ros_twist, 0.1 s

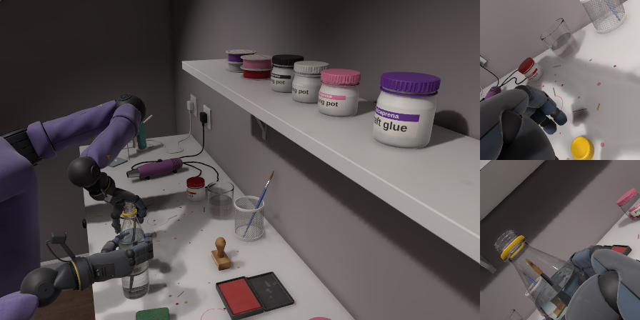R 548 161 123, -13 99 -3, 99 13 1, 37, tips 17 15 105, 26 68 106, 7 68 106. L 415 297 58, -1 -1 -100, -20 -98 1, 50, tips 17 -8 106, 26 -73 107, 7 -73 107. Camera 1053 -447 622, -36 85 -38, 92 40 1

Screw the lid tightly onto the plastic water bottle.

right_twist: {linear: {x: 0.000, y: 0.000, z: 0.000}, angular: {x: 0.00, y: 0.00, z: 0.00}}
right_gripper: {position: 0.022}
right_thumb: {thumb_x: 0.000, thumb_y: 0.000, thumb_z: 0.000}
right_index: {index_x: 0.000, index_y: 0.000, index_z: 0.000}
right_middle: {middle_x: 0.000, middle_y: 0.000, middle_z: 0.000}
left_twist: {linear: {x: 0.000, y: 0.000, z: 0.000}, angular: {x: 0.00, y: 0.00, z: 0.00}}
left_gripper: {position: 0.050}
left_thumb: {thumb_x: 0.000, thumb_y: 0.000, thumb_z: 0.000}
left_index: {index_x: 0.000, index_y: 0.000, index_z: 0.000}
left_middle: {middle_x: 0.000, middle_y: 0.000, middle_z: 0.000}
